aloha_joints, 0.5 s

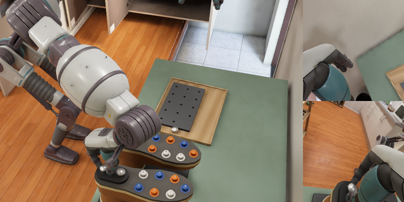R joints -9 135 -3 51 148 -111 173, 625 -755 196, 0 0 -100, -92 38 -1, 8, tips 21 38 153, 24 77 155, 9 56 78. L joints 142 27 -76 100 72 -97 70, 760 -24 346, 0 0 -100, -100 0 0, 119, tips 22 14 152, 30 -130 154, 6 -130 154. Torso joints 270. Base. Camera 921 -1332 1052, -19 70 -69, 97 26 0
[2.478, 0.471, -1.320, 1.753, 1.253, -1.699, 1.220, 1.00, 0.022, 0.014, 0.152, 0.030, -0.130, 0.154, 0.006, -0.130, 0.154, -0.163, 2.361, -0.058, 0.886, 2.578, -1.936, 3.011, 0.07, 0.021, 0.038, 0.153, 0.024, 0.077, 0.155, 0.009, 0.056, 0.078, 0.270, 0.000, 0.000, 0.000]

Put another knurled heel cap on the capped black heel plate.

[2.476, 0.472, -1.321, 1.756, 1.252, -1.697, 1.221, 1.00, 0.022, 0.014, 0.152, 0.030, -0.130, 0.154, 0.006, -0.130, 0.154, -0.078, 2.384, -0.082, 1.040, 2.396, -1.837, 2.766, 0.10, 0.021, 0.034, 0.153, 0.024, 0.081, 0.155, 0.009, 0.056, 0.078, 0.271, 0.000, 0.000, 0.000]
